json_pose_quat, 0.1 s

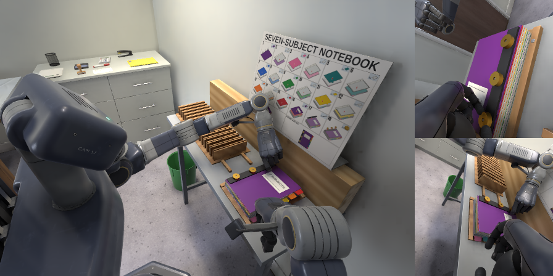R 369 -147 115, 0 0 -100, 46 89 0, 19, tips 17 24 106, 17 70 108, 6 44 74, -10 41 66, -21 39 60. L 597 66 47, 28 -20 -94, 57 82 0, 10, tips 17 -29 107, 18 -63 108, 7 -45 62, -10 -41 57, -22 -42 51. Base. Camera 133 -320 594, 37 71 -60, 88 -47 -1
{"right": {"position": [0.369, -0.147, 0.115], "rotation": [0.002, 0.237, 0.972, -0.001], "gripper": 0.019, "thumb": [0.017, 0.024, 0.106], "index": [0.017, 0.070, 0.108], "middle": [0.006, 0.044, 0.074], "ring": [-0.010, 0.041, 0.066], "little": [-0.021, 0.039, 0.060]}, "left": {"position": [0.597, 0.066, 0.047], "rotation": [0.165, 0.295, 0.940, -0.052], "gripper": 0.010, "thumb": [0.017, -0.029, 0.107], "index": [0.018, -0.063, 0.108], "middle": [0.007, -0.045, 0.062], "ring": [-0.010, -0.041, 0.057], "little": [-0.022, -0.042, 0.051]}, "base": [0.000, 0.000, 0.000]}

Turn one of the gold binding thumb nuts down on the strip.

{"right": {"position": [0.368, -0.148, 0.115], "gripper": 0.018, "index": [0.017, 0.071, 0.108]}, "left": {"position": [0.597, 0.066, 0.046], "rotation": [0.166, 0.295, 0.939, -0.053], "gripper": 0.000, "thumb": [0.018, -0.040, 0.101], "index": [0.021, -0.049, 0.101], "ring": [-0.010, -0.043, 0.056], "little": [-0.021, -0.042, 0.051]}}
